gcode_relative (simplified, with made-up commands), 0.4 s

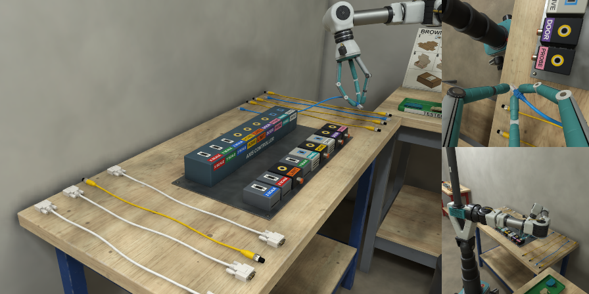R 291 -389 124, -29 29 -91, 64 -65 -41, 14, tips 0 -17 199, 11 6 202, -10 4 201. Base. Camera 534 947 532, 15 -90 -41, -99 -17 0

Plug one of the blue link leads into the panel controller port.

G91 G1 X47.2 Y8.9 Z17.8 A-12.2 B-9.6 C-13.0 S0.0
